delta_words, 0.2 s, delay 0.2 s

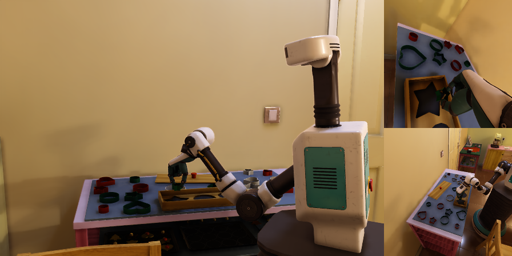R -54 449 1402, 0 100 1, -86 0 51, 10, tips 16 29 124, 15 65 125, 7 44 67, -10 42 59, -22 40 54. Base. Camera 532, 0 16 99, 100 0 0

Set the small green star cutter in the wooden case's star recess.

R left 2 down 37 near 15 ccw 6 close 10t500505499i501495499m500500500r500499501l500500500 B500500500
